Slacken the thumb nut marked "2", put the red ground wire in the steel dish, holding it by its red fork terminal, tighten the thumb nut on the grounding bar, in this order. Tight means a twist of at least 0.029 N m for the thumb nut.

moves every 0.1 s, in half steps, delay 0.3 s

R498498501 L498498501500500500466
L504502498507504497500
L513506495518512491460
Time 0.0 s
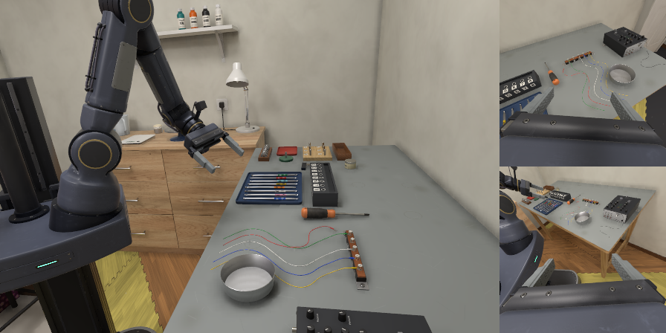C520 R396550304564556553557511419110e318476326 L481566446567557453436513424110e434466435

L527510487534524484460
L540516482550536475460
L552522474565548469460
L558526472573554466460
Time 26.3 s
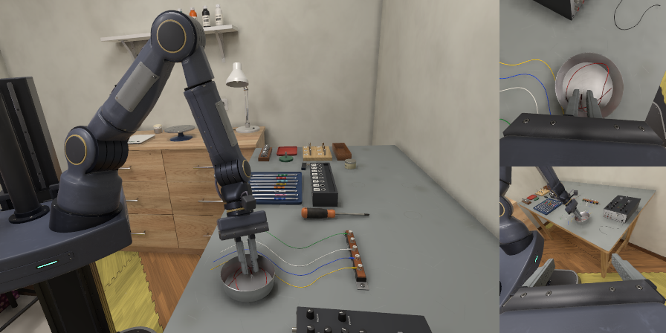C520 R396550304564556553557511419110e318476327 L494613385513588454404500473013e465486414

L498482501
L498460501
L500432500
L509418505503502497509
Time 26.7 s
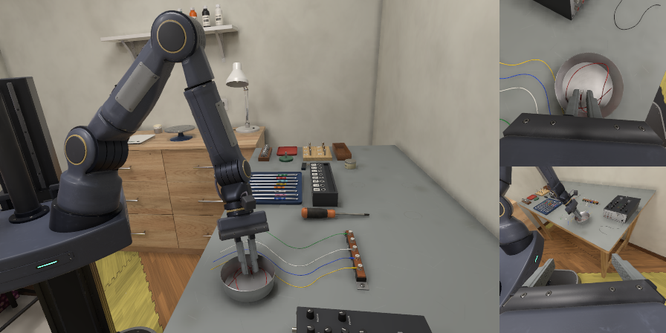C520 R396550304564556553557511419110e318476327 L494613385513588455404500473013e465485414

L542430518511504491500
L579456530519506484500
L604480538525510481500
L612494541527512482500
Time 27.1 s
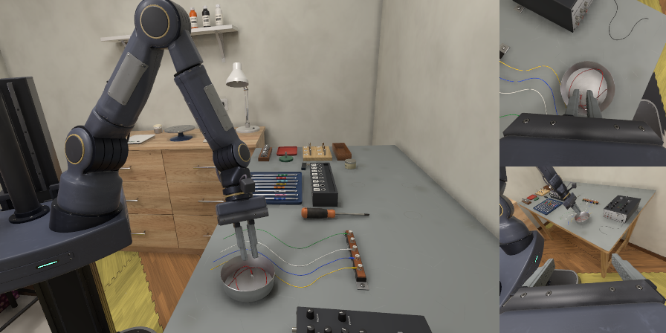C520 R396550304564556553557511419110e318476327 L496599386514589456403502474013e454476416

L612502541532514489500
L612502541533514495500
L609502540531514502500
L610502542528516510500
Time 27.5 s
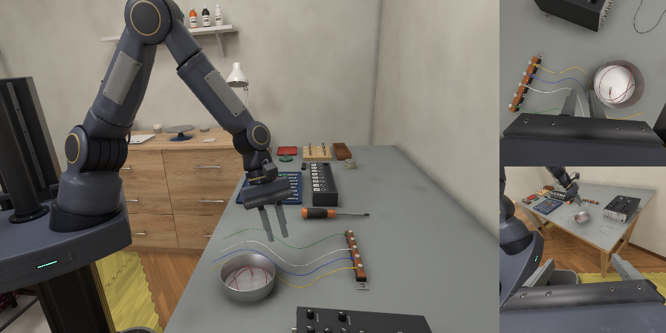C520 R396550304564556553557511419110e318476327 L518596394522593471403517483022e458480408

L601500536524516516500
L594500535518514518500
L581506530514512518500
L568516524510512515500
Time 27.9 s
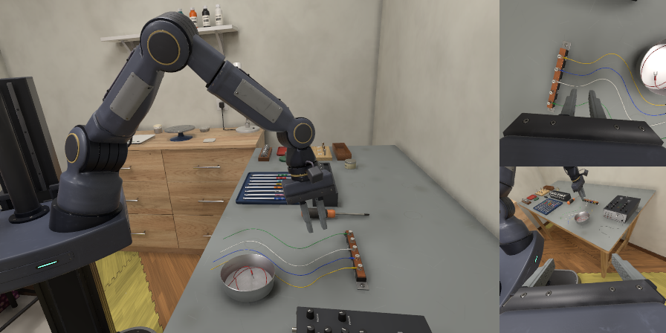C520 R396550304564556553557511419110e318476327 L541596402515598489401515498022e470496398

L548524517508508510500
L523526510504504505500
L504520500
hold
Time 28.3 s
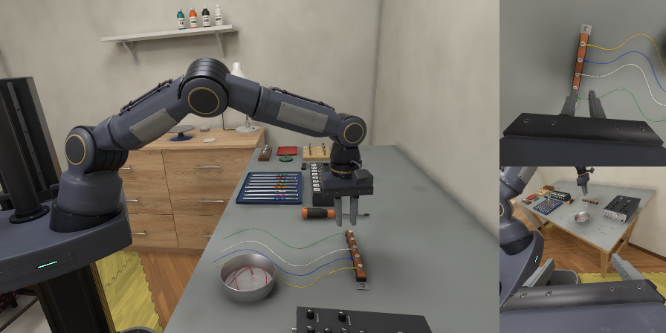C520 R396550304564556553557511419110e317476327 L557599407501600499400501507022e483519402

hold
L498496501
hold
L498504501
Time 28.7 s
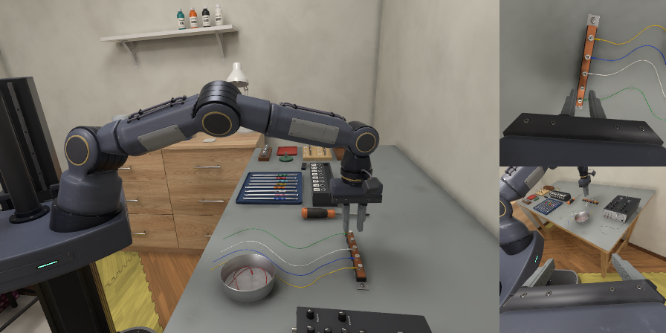C520 R396550304564556553557511419110e317476327 L559603408500600500400500508022e484522402

L498514501
L498524501
L498526501
L498522501
L496516502
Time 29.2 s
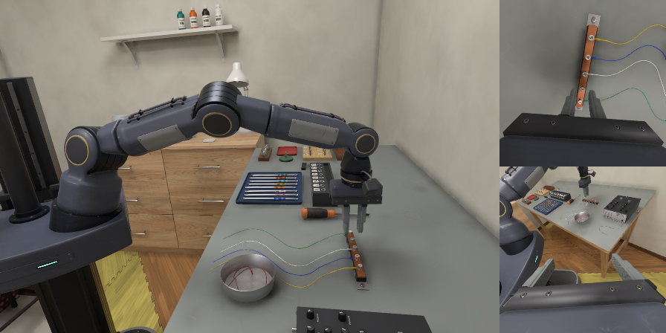C520 R396550304563556553557511419110e318476327 L559605408500600500400500508022e484524403

L496512502500500500478
hold
hold
hold
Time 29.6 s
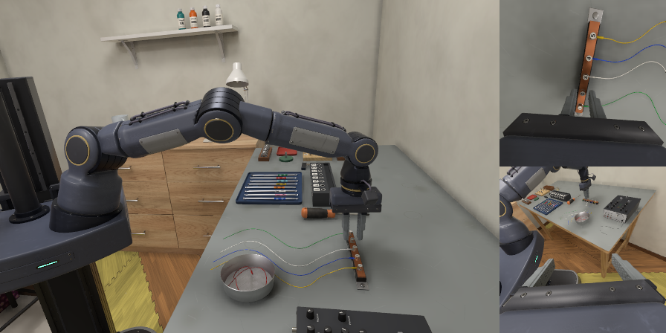C520 R396550304563556553557511419110e318476327 L559610408500600500400500508022e485526402

L496496502
hold
L496496502500512500500
L496496502500532500500
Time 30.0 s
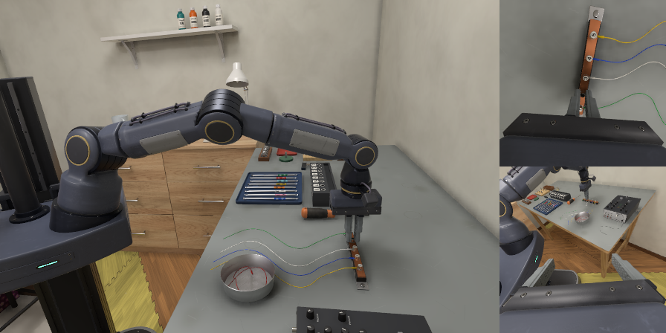C520 R396550304563556553557511419110e317476327 L559611408500600500400500508009e485526403

L496496502500560500500
L496496502500590500500
L496496502500608500500
L496496502500616500500
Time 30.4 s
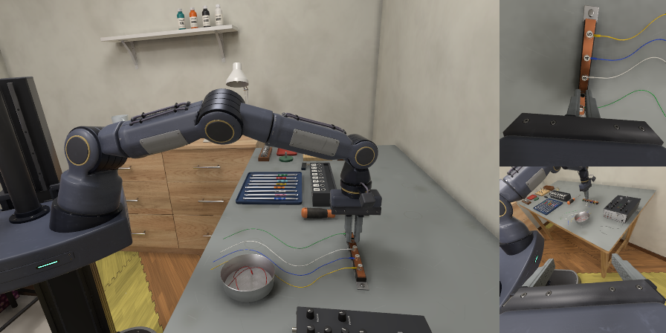C520 R396550304563556553557511419110e317476327 L559611408500600500403500523009e485526403

L496496502500616500500
L496496502500616500500e502500506
L496496502500616500500
L496496502500618500500
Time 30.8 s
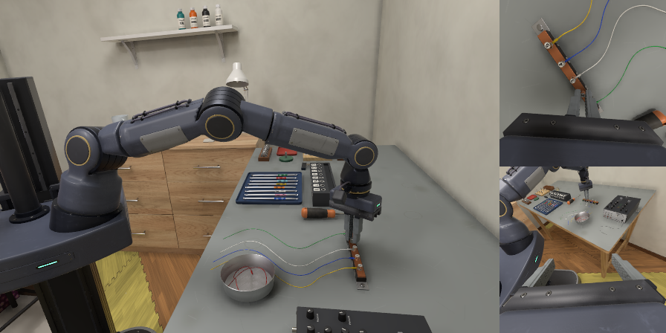C520 R396550304563556553557511419110e317476327 L559611408500600500447500585009e485525406

L496496502500616500500
L496496502500616500500
L496496502500618500500
L496496502500618500500
